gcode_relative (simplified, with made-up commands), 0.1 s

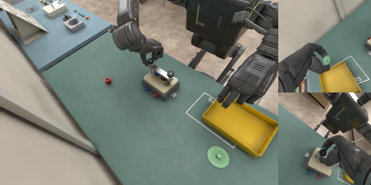R 469 -60 144, -1 0 -100, -100 -1 1, 34, tips 15 22 124, 24 72 125, 6 72 125, -10 40 66, -22 39 60. L 482 276 216, 0 0 -100, -100 1 0, 37, tips 15 -21 124, 24 -73 125, 6 -73 125, -10 -40 66, -21 -39 60. Base. Camera 795 287 606, -31 -47 -83, -71 69 -13

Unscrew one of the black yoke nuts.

T1 G91 G1 X-0.3 Y-0.4 Z0.2 A0.2 B0.0 C-11.6 S34.1
